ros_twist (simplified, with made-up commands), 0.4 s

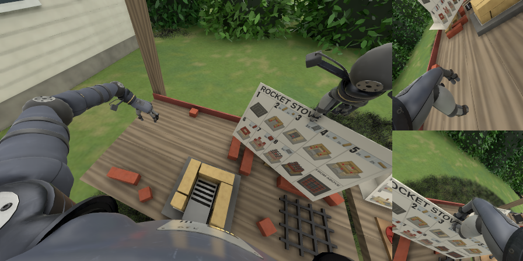R 475 -297 1162, 0 0 -100, 77 -64 0, 0, tips 15 38 124, 24 50 125, 6 51 125, -10 43 56, -22 42 51. L 568 397 889, 1 0 -100, -13 99 0, 66, tips 15 -6 124, 24 -87 126, 6 -87 125, -10 -40 66, -21 -39 59. Base. Camera 115 15 1465, 59 12 -79, 21 -98 0

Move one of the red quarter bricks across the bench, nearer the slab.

right_twist: {linear: {x: 0.008, y: 0.000, z: -0.002}, angular: {x: 0.00, y: 0.01, z: 0.00}}
right_gripper: {position: 0.000}
right_thumb: {thumb_x: 0.000, thumb_y: 0.000, thumb_z: 0.000}
right_index: {index_x: 0.000, index_y: 0.000, index_z: 0.000}
right_middle: {middle_x: 0.000, middle_y: 0.000, middle_z: 0.000}
right_ring: {ring_x: 0.000, ring_y: 0.000, ring_z: 0.000}
right_little: {little_x: 0.000, little_y: 0.000, little_z: 0.000}
left_twist: {linear: {x: 0.006, y: 0.000, z: -0.003}, angular: {x: 0.00, y: 0.01, z: 0.00}}
left_gripper: {position: 0.066}
left_thumb: {thumb_x: 0.000, thumb_y: 0.000, thumb_z: 0.000}
left_index: {index_x: 0.000, index_y: 0.000, index_z: 0.000}
left_middle: {middle_x: 0.000, middle_y: 0.000, middle_z: 0.000}
left_ring: {ring_x: 0.000, ring_y: 0.000, ring_z: 0.000}
left_little: {little_x: 0.000, little_y: 0.000, little_z: 0.000}
cmd_vel: {linear: {x: 0.164, y: 0.000}, angular: {z: 0.000}}
